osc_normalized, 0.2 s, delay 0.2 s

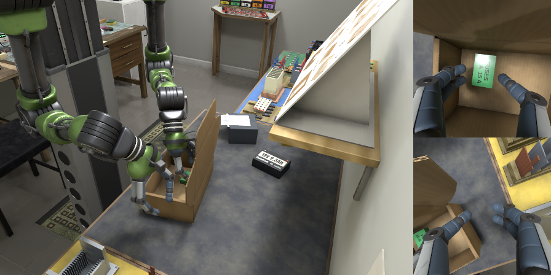R 410 -222 132, 40 -7 -91, -17 -99 0, 36, tips 0 -27 145, 12 26 147, -12 26 146. L 354 0 60, 28 21 -94, 27 -95 -14, 56, tips 0 37 146, 12 -36 147, -12 -36 147. Base. Camera 763 -621 691, -41 72 -57, 86 51 3

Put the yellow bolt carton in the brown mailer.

[0.000, 0.000, 0.000, 0.000, 0.000, 0.000, 0.44, 0.000, 0.000, 0.000, 0.000, 0.000, 0.000, 0.000, 0.000, 0.000, -0.051, 0.151, 0.212, 0.000, 0.020, -0.002, -0.22, 0.000, 0.000, 0.000, 0.000, 0.000, 0.000, 0.000, 0.000, 0.000, 0.000, 0.000, 0.000]
